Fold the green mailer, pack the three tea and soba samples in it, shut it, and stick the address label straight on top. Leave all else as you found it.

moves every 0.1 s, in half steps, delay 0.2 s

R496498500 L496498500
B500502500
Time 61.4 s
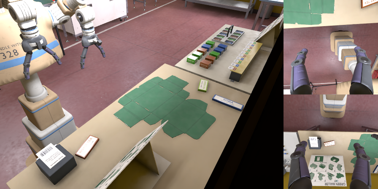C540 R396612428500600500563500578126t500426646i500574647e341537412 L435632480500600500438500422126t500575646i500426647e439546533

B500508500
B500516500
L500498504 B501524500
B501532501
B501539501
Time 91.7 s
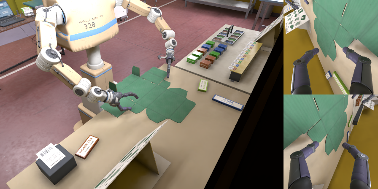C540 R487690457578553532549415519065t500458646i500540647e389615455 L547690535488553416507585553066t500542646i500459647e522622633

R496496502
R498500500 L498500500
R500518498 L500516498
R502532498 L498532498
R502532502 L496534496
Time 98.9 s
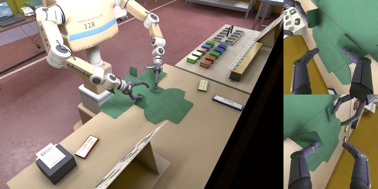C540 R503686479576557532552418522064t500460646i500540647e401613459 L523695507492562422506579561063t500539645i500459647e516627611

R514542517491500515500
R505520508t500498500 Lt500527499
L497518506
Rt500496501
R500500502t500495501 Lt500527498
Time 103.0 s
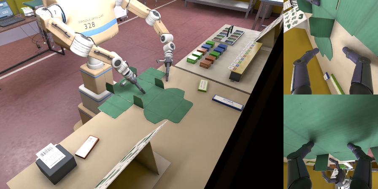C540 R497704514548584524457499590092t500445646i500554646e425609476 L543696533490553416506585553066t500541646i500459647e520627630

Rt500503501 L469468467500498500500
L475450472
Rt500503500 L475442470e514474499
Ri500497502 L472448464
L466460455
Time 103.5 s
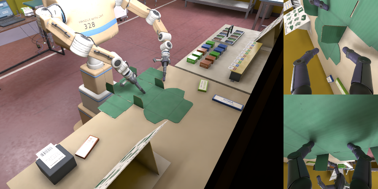C540 R497704514548584524457499590092t500446646i500555646e425609476 L536688524491553416506585553066t500541646i500459647e521624630

L459476448
Ri500496501 L457494446502500500500
L459510446506500499500
Rt500506501i500491501 L465526449514500497500
Rt500508501i500489501 L470540455518500496500
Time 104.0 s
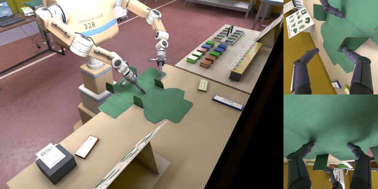C540 R497704514548584524457499590092t500445646i500554647e425609476 L527684511491555417506584555066t500541646i500459647e520624620

Rt500507501i500491501 L477552466522500498500
Rt500506500i500492501 L482550478520500498500t500501499
Rt500505500i500494501 L491526489
Rt500504500
Ri500496501
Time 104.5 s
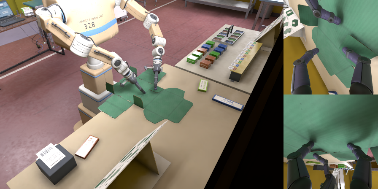C540 R497704514548584524457499590092t500445646i500554646e425609476 L522695503492566426508575566063t500539645i500459647e515625606

Rt500503501i500497501 Lt500506501
Ri500498501 L501488510496500500500
Rt500502501i500499501 L513456529484500502500t500507501
L523430550476500502500t500505501e535488589
Rt500502500i500497501 L528424566476500502500t500502501
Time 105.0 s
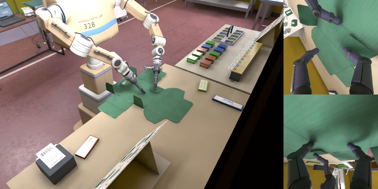C540 R497704514549584524457499590092t500446646i500555646e425609476 L522693504492566425508576565066t500542646i500459647e515625605

Ri500496501 L521434574482500504500t500498500
Rt500503500 L501454578490500503500
Rt500503500i500497501 L477474577494502501500
Rt500502500i500498501 L449494575t500498500
L431506573t500499500
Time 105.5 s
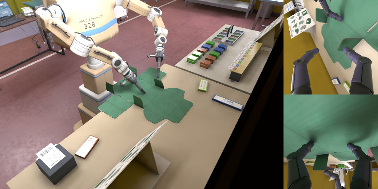C540 R497704514548584524457499590092t500445646i500554646e425609476 L525678524491554416506584553067t500543646i500459647e522621635

Ri500499501 L422512570e486504566
L418514568
L418516568
Rt500501501 L416516568
L418514568
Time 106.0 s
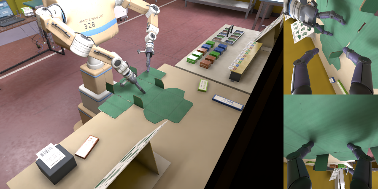C540 R497704514548584524457499590093t500445646i500554646e425609476 L508681540491553416506585553066t500542646i500459647e519622650

L422514564
Rt500501500 L418518562500498500500
L418524548500494500500e468524527
L424536519500490500500
Ri500500501 L427548491500484500500
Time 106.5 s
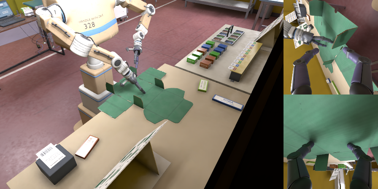C540 R497704514548584524457499590093t500445646i500554646e425609476 L484686559493554416505584553066t500542646i500459647e510626666

L429556469500476500500
L440554458500474500500
L464542455498476500500
L492530459500478500500
L521514464500480498500
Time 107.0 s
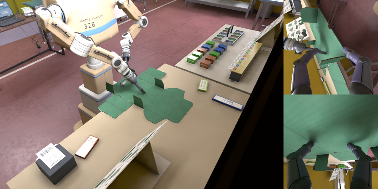C540 R497704514548584524457499590093t500445646i500554646e425609476 L470700552508553416495585553066t500542646i500459647e493648657

L530504473500484498500
L519500486
hold
L500496500
Lt500499500
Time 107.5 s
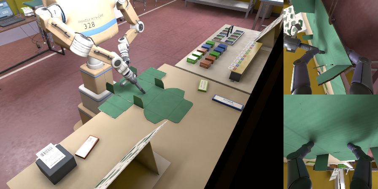C540 R497704514548584524457499590093t500445646i500554646e425609476 L474702546517553417490585552066t500542646i500459647e489652652

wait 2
L500498498
L502498498
hold
Lt500498500
L498498500
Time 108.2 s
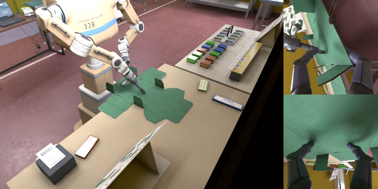C540 R497704514548584524457499590093t500445646i500554646e425609476 L475702546518553417490585552066t500542646i500459647e489652652

hold
L498478500
L496454500500502498500
L500444496501506492500
L503442490504510483500e521492490
L510444483506514477500
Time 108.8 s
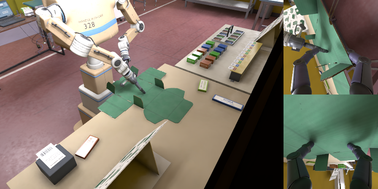C540 R497704514548584524457499590093t500445646i500554646e425609476 L475695545517553417493585552067t500543646i500459647e490651652

L518448476505518473500
L529458469505518471500t500493499
L537468464505516473500t500491499
L526480473504510482500t500490499
L511492491501504492500t500490500
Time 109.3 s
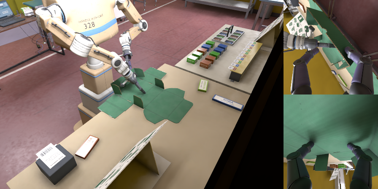C540 R497704514549584524458499591093t500445646i500554646e425609476 L480684539517553417519581556070t500546646i500459647e498648647

L496506520497496506500t500492500
L491518549496488518500
L501528568496488520500
L517532573495490515500
L536536565497494508500t500501500
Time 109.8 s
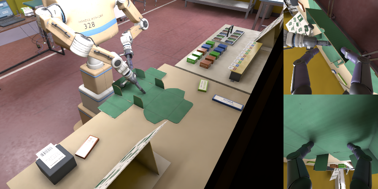C540 R497704514549584524458499591093t500445646i500554646e425609476 L481687546517554417511582556060t500536646i500459647e498646654

L552542559t500502500e526454544
L561550544t500504500e527462526
L563558530t500505501e519476508
L560542502
L556516479t500502500
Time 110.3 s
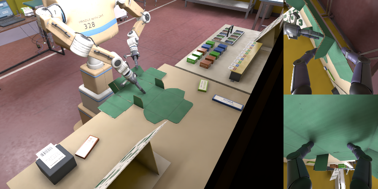C540 R497704514549584524458499591093t500445646i500554646e425609476 L493698559517553417506584554063t500539646i500459647e502638664

L536480474
L513456487
L495444492
L489442489
L484446479
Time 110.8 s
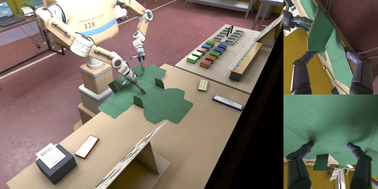C540 R497704514549584523458499591093t500445646i500554646e425609476 L503696556517553417506584555067t500543646i500459647e506634662

L479450472t500498500
L473458466t500496500
L470464465t500495500
L477476474
L489488489t500494500
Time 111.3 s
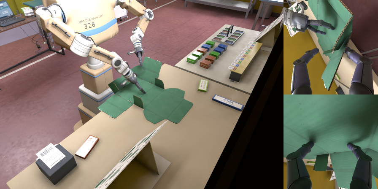C540 R497704514549584524458499591093t500445646i500554646e425609476 L497683549517553417506583555069t500544646i500459647e508634659

hold
Lt500495500
Lt500497500i500502500
L483500516t500499500i500512500
L466504539500500498500t500501500e484502526
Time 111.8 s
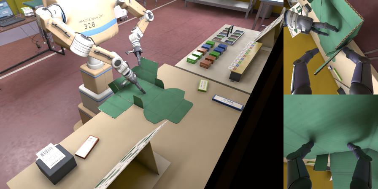C540 R497704514549584524458499591093t500445646i500554646e425609476 L496682548517553417506584555066t500542646i500459647e508635658

L483494530510510481500i500512500e501490514
L526474498522526458500t500497499i500501499
L553464471529536445500t500489499i500508498
L563464462531538445500t500499500i500501500
L564472456534532455500t500490500i500504500
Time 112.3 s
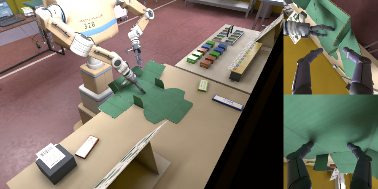C540 R497704514549584524458499591093t500444646i500554646e425609476 L497679551518557420530574560053t500540646i500471647e509632659

L565484446535524467500t500496500i500504500
L570498431538516476500t500485497i500519494
L569508421539508486500t500495500i500501500e528452353
L570512415539504492500t500497501e509452346
L566514417538504496500t500499500i500499501
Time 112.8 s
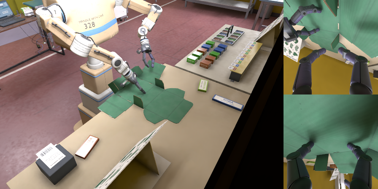C540 R497704514549584524458499591093t500445646i500554646e425609476 L515676536522572435565539565026t500526645i500483644e524618637

L544508439528502497500t500498500i500496501
L514502477514500499500t500499500i500498501
L500500498t500500501
hold
Lt500499500i500502500
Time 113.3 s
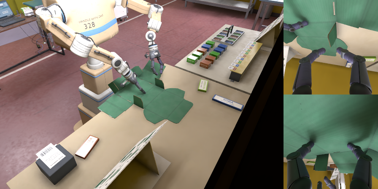C540 R497704514549584524458499591093t500445646i500554646e425609476 L527679522523585452567522571031t500525646i500477646e523610608

L493512493t500495500i500505500
L488530483500502500500
L491552487t500495500i500505500
L493568495t500495500i500505500
L496554502t500495500i500505500
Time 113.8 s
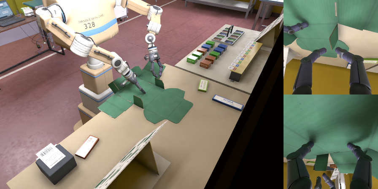C540 R497704514549584524458499591093t500445646i500554646e425609476 L526684519522585452568522571023t500520646i500481647e522612606

L498522502t500495500i500505500
Lt500495500i500505500
Lt500495500i500505500
Lt500495500i500505500
Lt500495500i500505500
